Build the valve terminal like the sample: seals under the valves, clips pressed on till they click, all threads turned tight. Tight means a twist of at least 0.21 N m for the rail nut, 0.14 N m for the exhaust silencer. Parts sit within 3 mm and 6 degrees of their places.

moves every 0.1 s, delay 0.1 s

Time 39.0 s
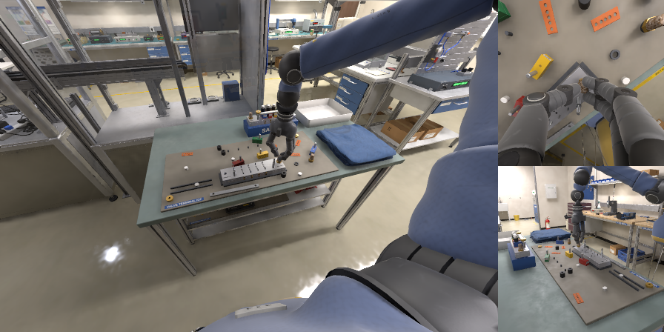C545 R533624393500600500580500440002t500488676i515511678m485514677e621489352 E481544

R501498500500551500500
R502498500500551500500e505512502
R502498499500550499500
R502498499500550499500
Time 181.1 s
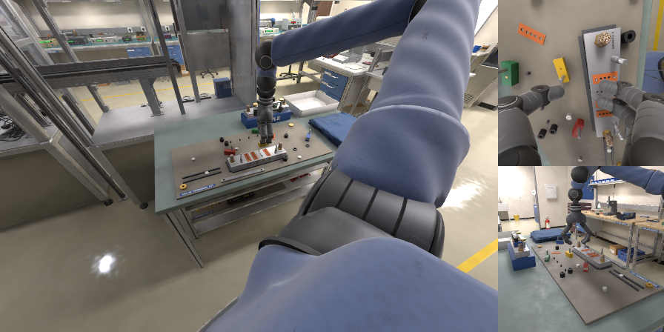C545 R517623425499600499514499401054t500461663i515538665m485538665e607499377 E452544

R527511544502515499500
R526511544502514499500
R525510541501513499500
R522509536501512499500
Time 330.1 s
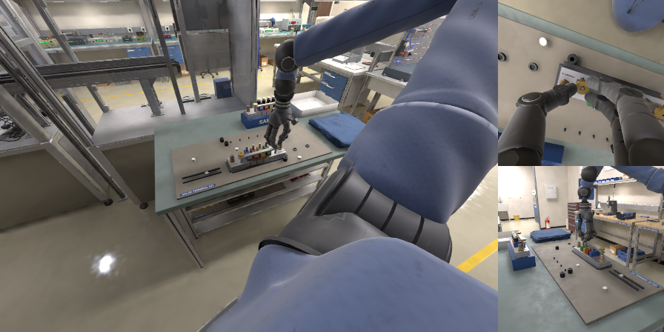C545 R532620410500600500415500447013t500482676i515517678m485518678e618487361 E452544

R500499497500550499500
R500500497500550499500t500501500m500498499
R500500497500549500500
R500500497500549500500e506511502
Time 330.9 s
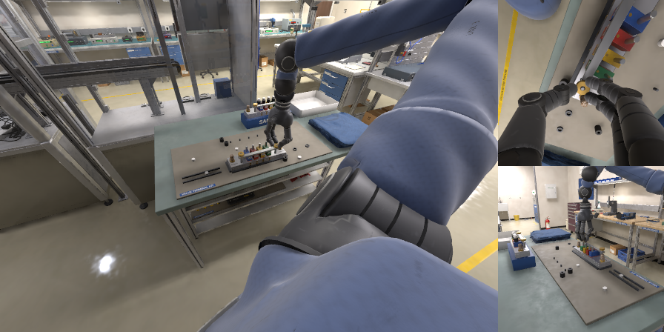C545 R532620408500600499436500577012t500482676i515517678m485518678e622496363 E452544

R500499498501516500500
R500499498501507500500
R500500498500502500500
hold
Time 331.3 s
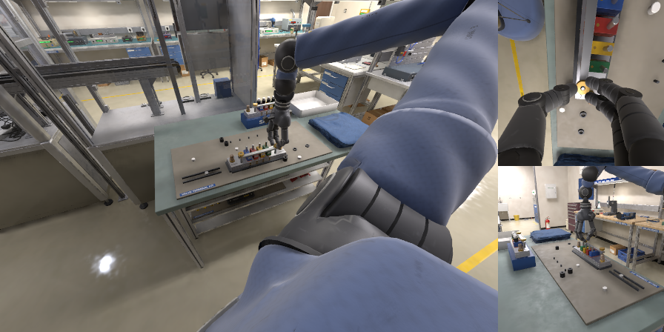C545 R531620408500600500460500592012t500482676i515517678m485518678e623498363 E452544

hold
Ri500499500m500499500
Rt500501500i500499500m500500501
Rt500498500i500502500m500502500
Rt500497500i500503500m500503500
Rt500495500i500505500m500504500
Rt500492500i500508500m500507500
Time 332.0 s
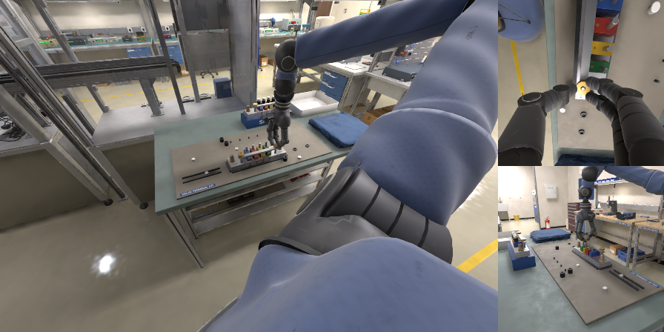C545 R531620408500600500460500592015t500481676i515518678m485520678e623498363 E452544

Ri500508500m500507500
R500498499m500503500
Ri500502500
hold
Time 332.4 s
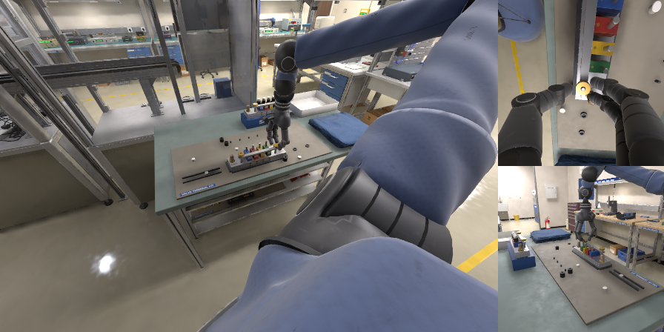C545 R531620408500600500460500592030t500474676i515526678m485527678e623498363 E452544

Ri500499500
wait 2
R500492498m500499500
R499485498500496500500t500505499i500496499m500495499
R494481497500481500500t500502500i500499500m500498500
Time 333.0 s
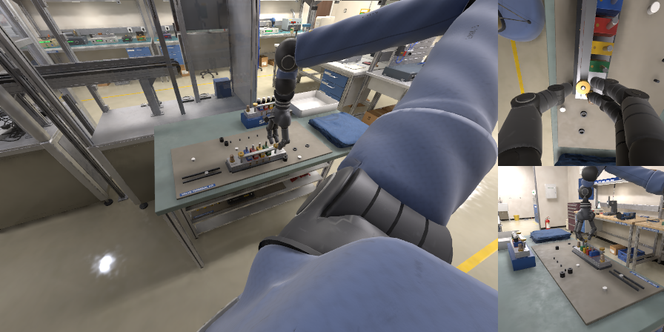C545 R532619408500600500460500592030t500473676i515526678m485525678e623497363 E452544

R489482495500465500500t500507498i500495499m500495499e492486499
R487487494500455500500t500500501i500500501m500499500
R486493493500449500500t500498501m500501501
R486498493500447500500i500502501
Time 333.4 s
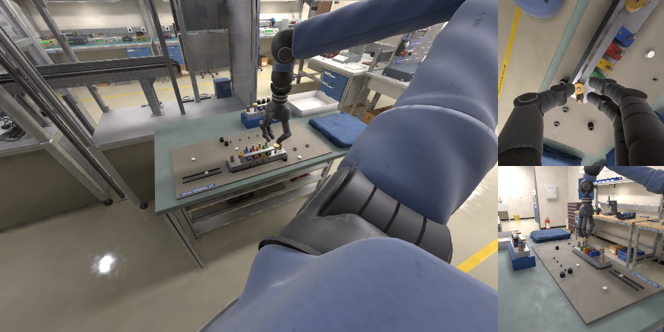C545 R527613407500600500419500559022t500478676i515523678m485522677e620491362 E452544

R486499493500447500500e488492505
R486499493500447500500m500501500e487491505
R485498493500447500500e488491505
R486498493499447501500e488493505
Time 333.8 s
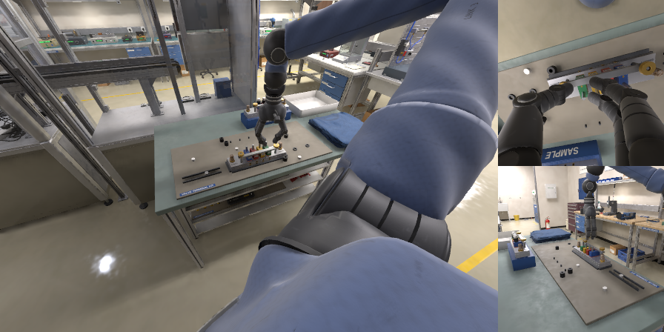C545 R521613404501600500401501484026t500475676i515524678m485524678e614487364 E452544

R486499493499447501500e488492504
R486499493500447501500
R485499493500447500500
R486498493500447500500
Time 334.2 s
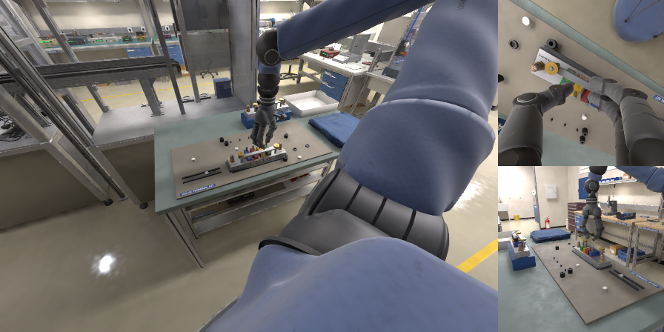C545 R515613402500600500441500419027t500475676i515524678m485524678e608482366 E452544

R485499494500447501500
R486499493500447501500
R486499493500447501500
R485498493500447501500e484489502
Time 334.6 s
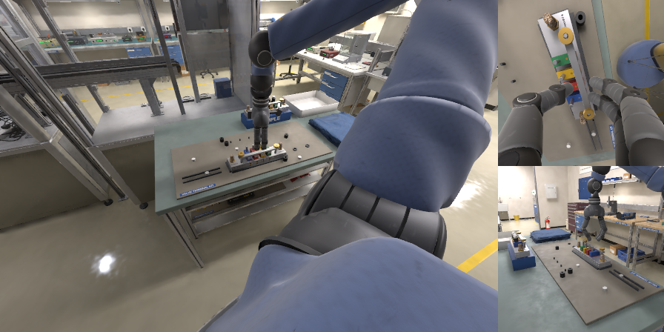C545 R509613399501600500515500401027t500475676i515524678m485524678e602478367 E452544

R486499493500447500500
R486499493500447500500
R485499493500447501500
R486498493500447501500
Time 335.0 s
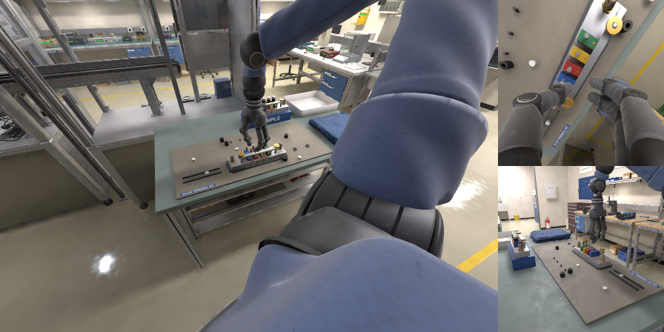C545 R503614397501600500580499441027t500475676i515524678m485524678e593472368 E452544

R486498493500447501500
R486498493500447500500
R486499493500447500500
R486499493499447501500e483492501
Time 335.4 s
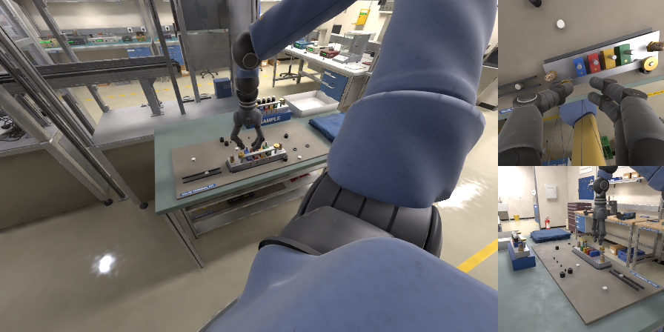C545 R498613395501600501600499505027t500475676i515524678m485524678e586468369 E452544

R486499493499448501500e484492500
R487500493500451501500
R488501494500455501500
R492503496500468500500
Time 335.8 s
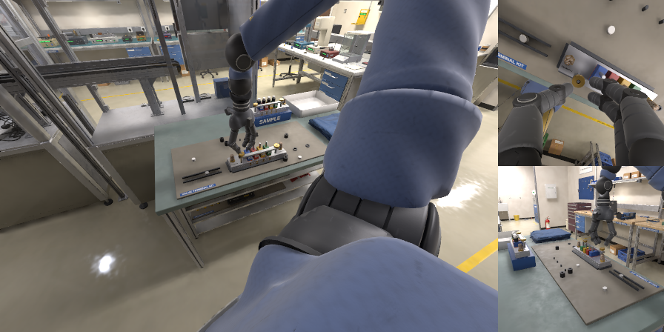C545 R491614392500600500563500578027t500475676i515524678m485524678e578463368 E452544

R495506497500481500500
R498504498500491501500
hold
R500498498
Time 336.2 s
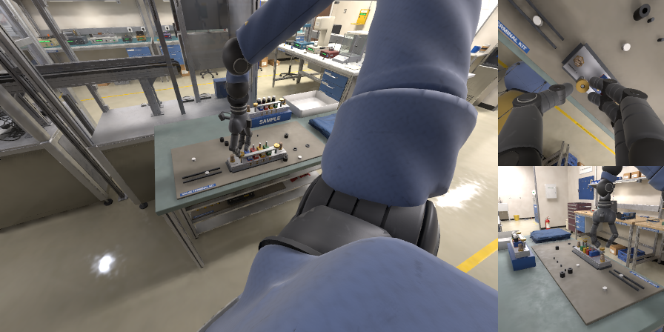C545 R490616392500600500541500591027t500475676i515524678m485524678e574462370 E452544

hold
hold
hold
hold
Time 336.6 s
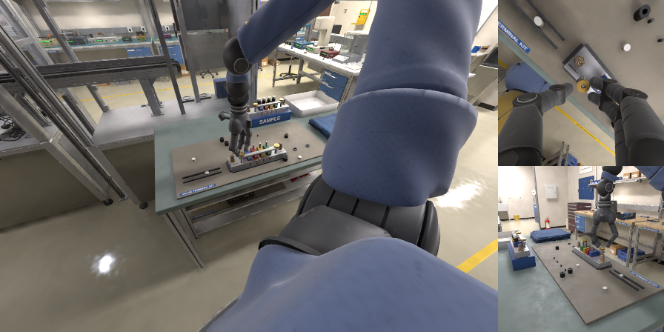C545 R489616392499600500541500591027t500475676i515524678m485524678e574463370 E452544

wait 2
R500502499
R500505499
R501507499
R501506498
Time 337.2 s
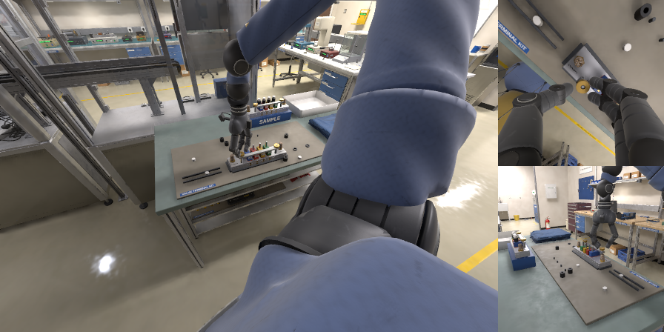C545 R489617392500600500541500591027t500475676i515524678m485524678e574463371 E452544

R500503498
hold
hold
hold
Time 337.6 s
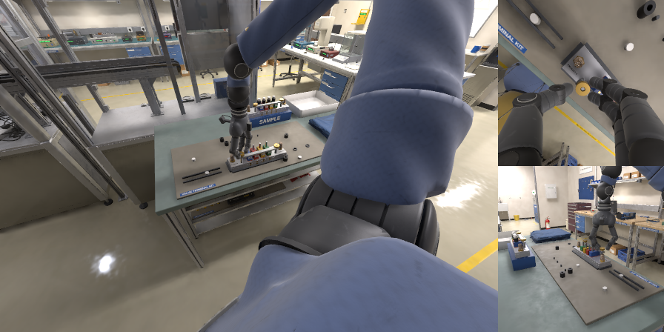C545 R490619392499600500541500591027t500475676i515524678m485524678e573464372 E452544

Rt500504500i500495500m500495500
hold
Rt500505500i500495500m500495500
Rt500501500i500499500m500498500
Rt500504498i500497498m500496498
Rt500508497i500494497m500492497
Rt500509496i500492497m500491496
Rt500507497i500494498m500491497
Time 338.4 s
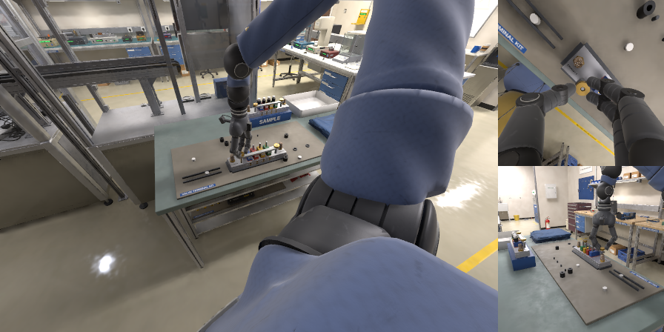C545 R490619392499600500541500591017t500481676i515518677m485521678e573464372 E452544

R500499498500504499500i500495499
R500499498500511499500t500506498
R499499499500522500500i500495499m500491497
R499499499500535500500t500508497i500494498m500490496
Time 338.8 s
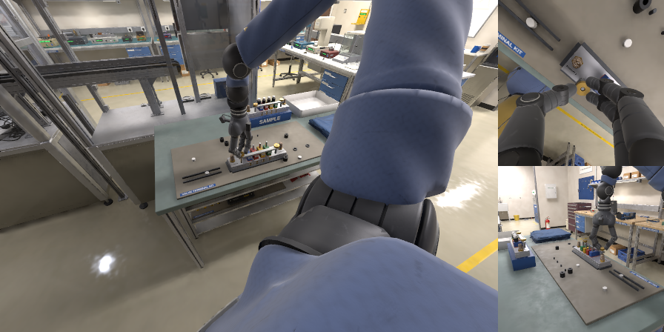C545 R490619392500600500551500586015t500481675i515518677m485520678e573464372 E452544

R500499499500544500500t500509497i500493498m500488496
R500499499500548500500
R499499499500549500500t500505499i500496499m500491498
R499500500500550500500t500499500i500499500m500496499e503509506
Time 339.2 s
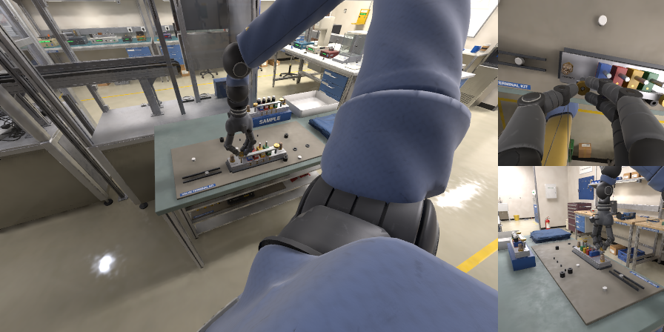C545 R489619392500600500592500540009t500485674i515515677m485517677e576467373 E452544

R500501500500550500500t500497501i500501500m500499500
R500501500500550500500
R500501500500550500500m500499500
R501501500500549499500i500501501m500499500
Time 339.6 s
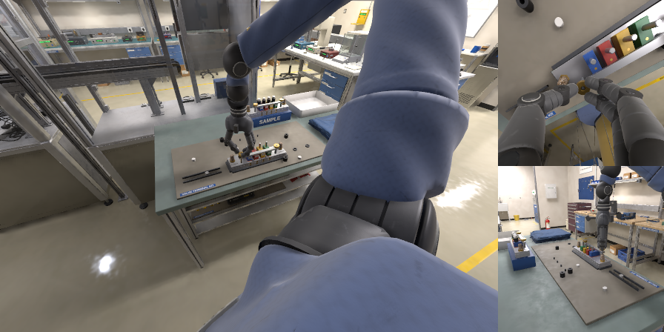C545 R489619393500600500595500469011t500483674i515516676m485517677e578470375 E452544

R501501500500549500500
R501501499501550500500
R501501499501550500500m500499500
R501501499500550500500
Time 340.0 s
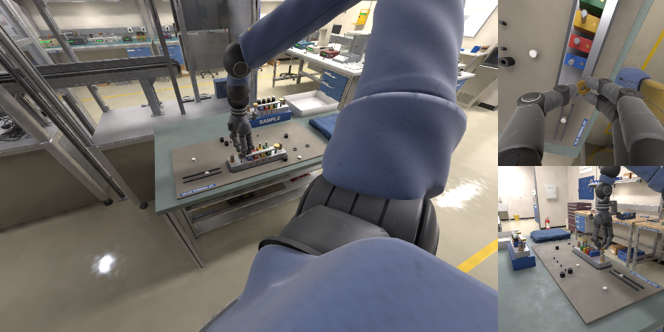C545 R490619393500600500551500414011t500483675i515516677m485518677e580474377 E452544

R501500499500550500500
R502500499500550500500
R502500499500549500500
R501500498500549500500
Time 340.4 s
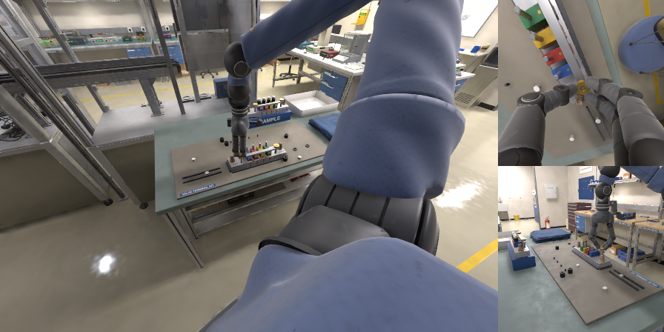C545 R490619393500600500482500402012t500483675i515516677m485518677e583478378 E452544

R501500498500550499500
R501500498500550499500
R501500498500550500500t500502500m500498500
R501500497501550500500
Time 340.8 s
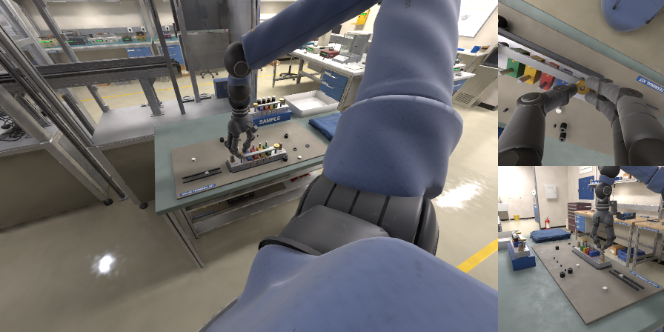C545 R491619393500600499422500438012t500483675i515516677m485518677e585481379 E452544

R501500497501550500500i500499500
R500500497500549500500
R500500497500549500500t500502499m500497499
R500501497500549500500
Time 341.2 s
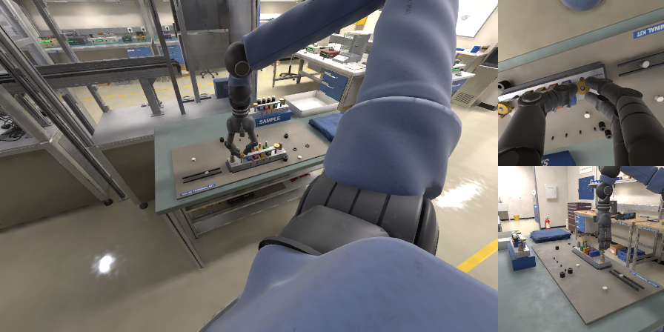C545 R491619392499600500400499505011t500483675i515516677m485517678e588485380 E452544

R500500497500548500500
R499500497500541500500
R499500498500529500500
R500500498500517500500
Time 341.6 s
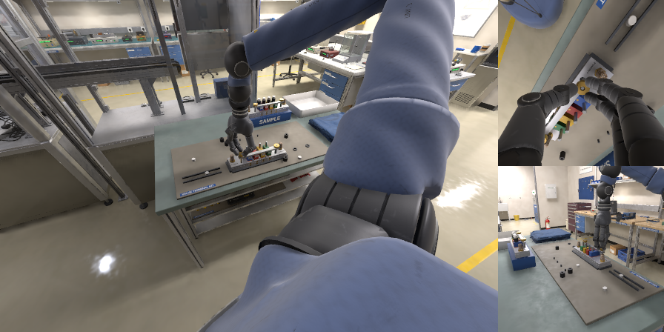C545 R490619392500600500422500563011t500483675i515516677m485517677e589487381 E452544

hold
R500500498500502500500
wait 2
Rt500501500m500499500
Rt500499500m500499500
Rt500498500i500502500m500502500
Rt500497500i500503500m500503500
Rt500496500i500505500m500504500
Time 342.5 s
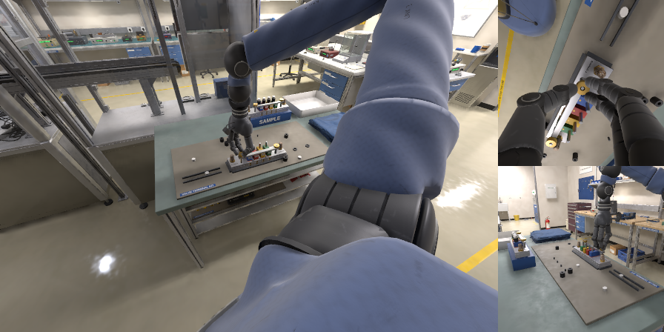C545 R490619392500600500429499570012t500482675i515516677m485518678e589487382 E452544

Rm500504500
hold
hold
Rt500498501i500502500m500501500
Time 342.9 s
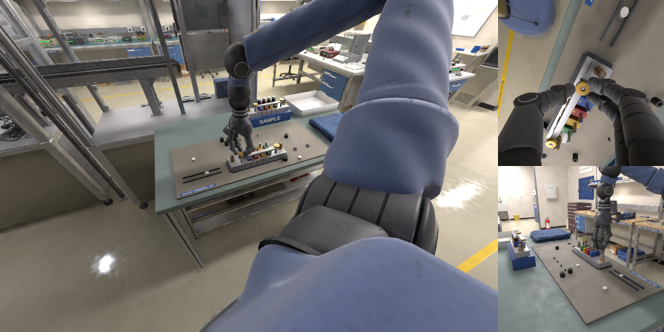C545 R491620391500600500429500570022t500478675i515522677m485523678e589488382 E452544

Rt500497501
R500498499i500502500m500501500
R500497499t500498501i500502501
R500496499500496500500
R500496499500490500500
R501497499500479500500
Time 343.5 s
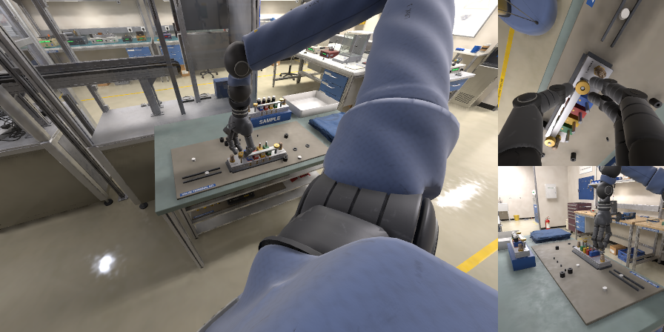C545 R491619392500600500426500567026t500475676i515524678m485524678e589487381 E452544

R501498499500465500500
R501498500500456500500
R500498500500453500500
R500498500500451500500
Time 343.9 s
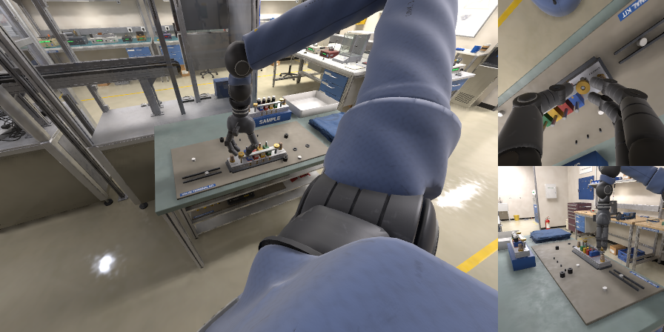C545 R491619392500600500402500521026t500475676i515524678m485524678e589486381 E452544

R500499500500451500500
R500499501501451500500
R499499500501451500500
R499498500500451500500
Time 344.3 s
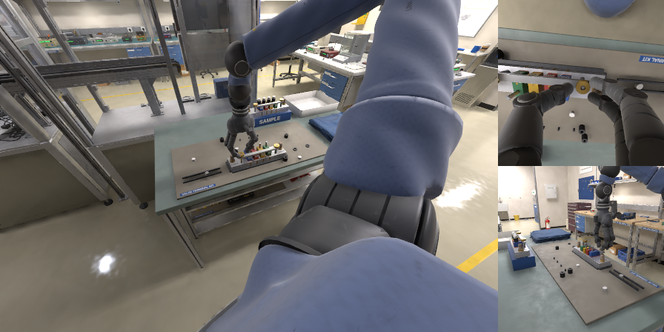C545 R491619393500600500413500451026t500475676i515524678m485524678e587483380 E452544

R499498500500451500500
R499498500500451500500
R499499499500452500500
R499499499500451500500e494492497
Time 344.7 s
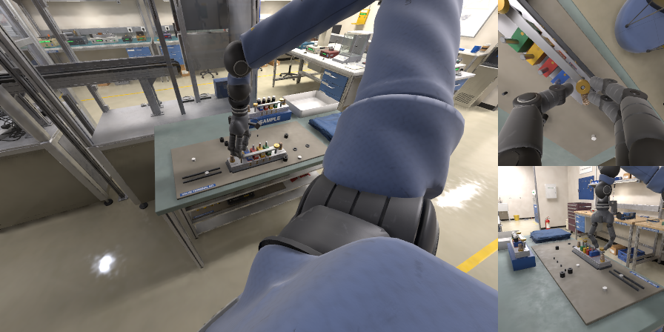C545 R490619393500600500466500406026t500475676i515524678m485524678e584479378 E452544

R498498499500451500500
R498498498500451501500
R499498498500451501500
R499499498500451500500
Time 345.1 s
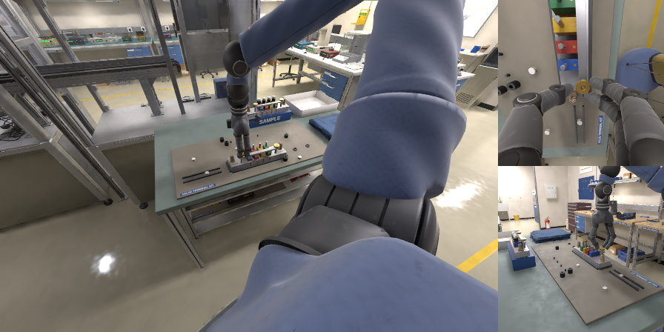C545 R490619393500600499537499407026t500475676i515524678m485524678e582475377 E452544

R499498498501451500500
R498498497500451500500
R499498497500451500500
R500499497500452500500
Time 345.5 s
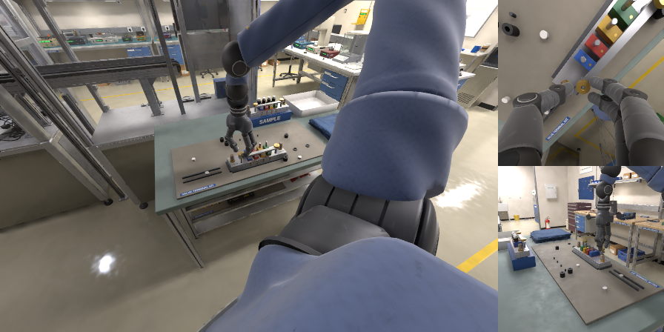C545 R489618393501600500589499455026t500475676i515524678m485524678e579472375 E452544

R500499497500452501500
R499498497500451501500
R500498497500451500500
R500498497500452500500
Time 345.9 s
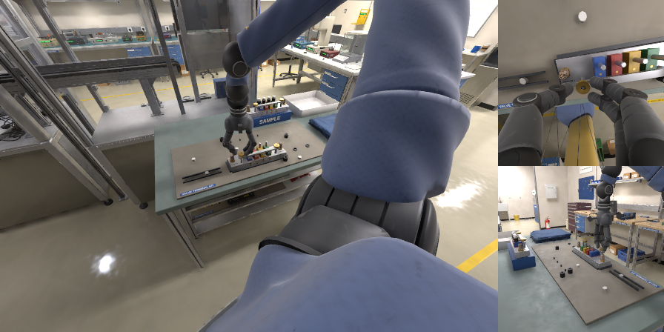C545 R489618392500600500597500525026t500475676i515524678m485524678e577469374 E452544

R500499498500452500500
R501499498500452500500
R501499498500459500500e496494497
R501499498500472500500
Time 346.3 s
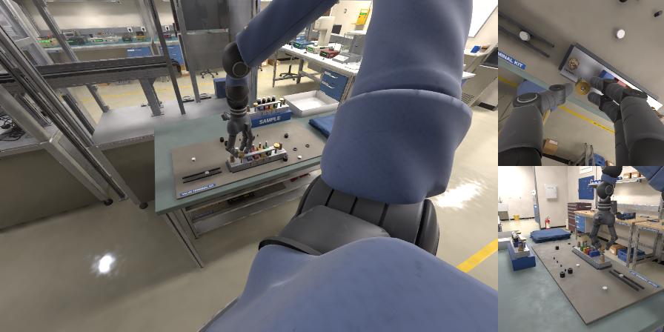C545 R489619392500600500564500577026t500475676i515524678m485524678e574465372 E452544

R501500498500484500500
R500501498
hold
hold
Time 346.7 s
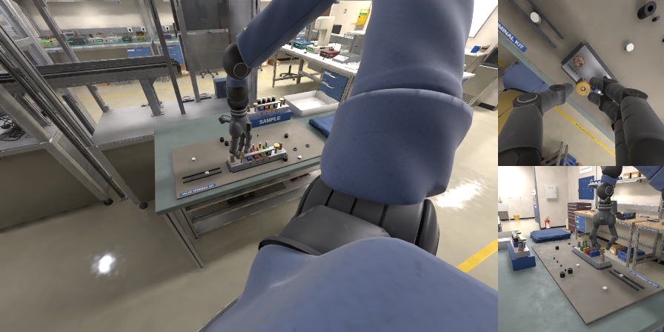C545 R490619392500600500540500592026t500475676i515524678m485524678e573464372 E452544

hold
Rt500505500i500495500m500496500
hold
Rt500505500i500495500m500496500
Rt500501500i500499500m500499500
